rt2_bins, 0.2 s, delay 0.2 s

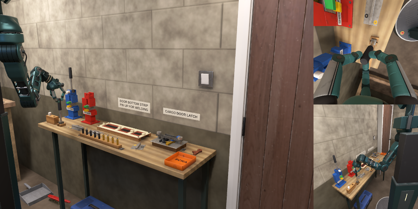R 64 491 194, 14 22 -97, -79 -57 -24, 20, tips 0 -18 152, 15 9 152, -16 9 152. Base. Camera 907 -1239 577, -8 97 -23, 100 8 -1

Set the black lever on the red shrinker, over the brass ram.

0 128 128 131 128 128 128 251 128 128 128 128 128 128 128 128 128 128 128 128
